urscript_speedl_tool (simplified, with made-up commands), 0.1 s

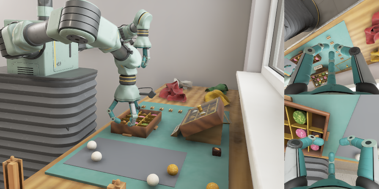R -44 320 911, 1 100 0, -56 0 -83, 44, tips 0 -30 132, 26 15 133, -26 15 133. L 4 154 1382, 0 100 -1, 31 0 95, 15, tips 0 15 147, 14 -8 147, -13 -8 147. Base. Camera 384, 1 22 97, 100 -4 0

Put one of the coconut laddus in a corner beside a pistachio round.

right: speedl(in_tool([-0.060, 0.236, 0.003, 0.01, 0.00, -0.52]), a=5)
right: rq_move(176)
right: set_thumb([0.000, 0.000, 0.000])
right: set_index([0.000, 0.000, 0.000])
right: set_middle([0.000, 0.000, 0.000])
left: speedl(in_tool([0.000, 0.000, 0.000, 0.00, 0.00, 0.00]), a=5)
left: rq_move(228)
left: set_thumb([0.000, 0.000, 0.000])
left: set_index([0.000, 0.000, 0.000])
left: set_middle([0.000, 0.000, 0.000])
set_base([0.000, 0.000, 0.00])
